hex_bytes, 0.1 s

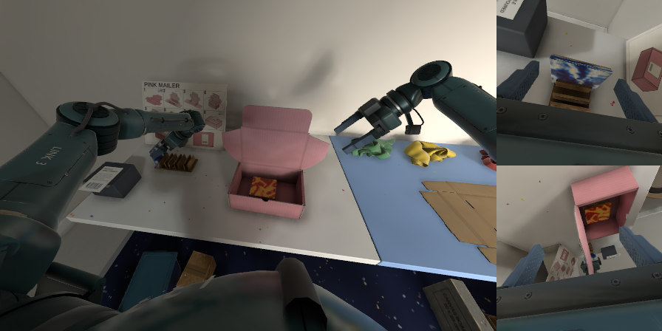R 284 272 422, -61 79 8, -20 -5 -98, 108. L -357 399 560, -80 59 10, 12 -1 99, 108. Base. Head 13 42. Camera 495, 0 67 74, 100 0 0

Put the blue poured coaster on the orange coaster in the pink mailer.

8008008008008008000447F780387D80C7E67F8039800800800800800
